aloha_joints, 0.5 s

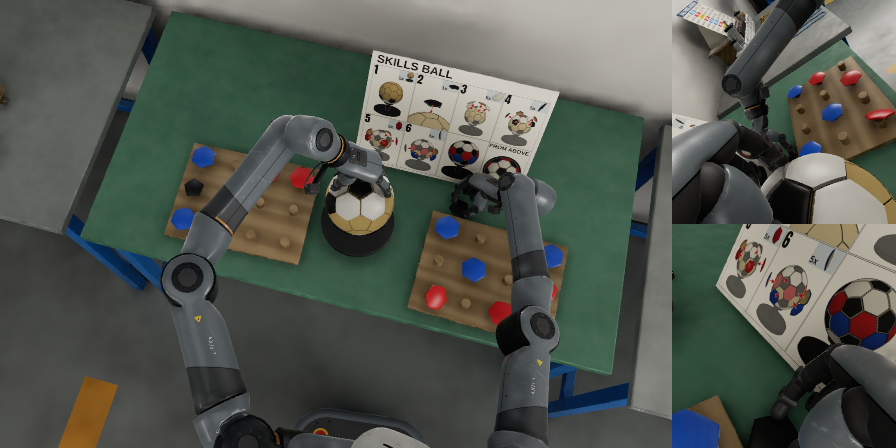R joints 67 24 -52 22 105 -59 -25, 719 -159 795, -29 35 -89, 88 47 -10, 13, tips 16 27 123, 25 67 125, 6 45 63, -13 42 57. L joints 82 51 -77 60 -52 70 115, 638 86 1026, 0 1 -100, -10 99 1, 66, tips 18 11 123, 29 -101 124, 6 -44 75, -13 -40 67. Torso joints 628. Base. Camera 103 66 2334, 32 5 -95, 14 -99 0
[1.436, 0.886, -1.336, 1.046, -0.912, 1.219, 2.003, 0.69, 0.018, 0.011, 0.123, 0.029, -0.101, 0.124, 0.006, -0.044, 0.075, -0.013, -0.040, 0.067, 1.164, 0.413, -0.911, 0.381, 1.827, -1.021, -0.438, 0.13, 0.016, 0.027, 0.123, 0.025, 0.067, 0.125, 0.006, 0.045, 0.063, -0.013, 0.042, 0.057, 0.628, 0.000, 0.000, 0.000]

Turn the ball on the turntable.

[1.479, 0.649, -1.353, 0.658, -0.849, 1.584, 1.495, 0.54, 0.016, 0.001, 0.125, 0.029, -0.096, 0.126, 0.006, -0.044, 0.075, -0.013, -0.040, 0.066, 1.158, 0.395, -0.843, 0.360, 1.762, -1.032, -0.447, 0.00, 0.018, 0.043, 0.118, 0.024, 0.051, 0.119, 0.006, 0.045, 0.063, -0.013, 0.042, 0.058, 0.627, 0.000, 0.000, 0.000]
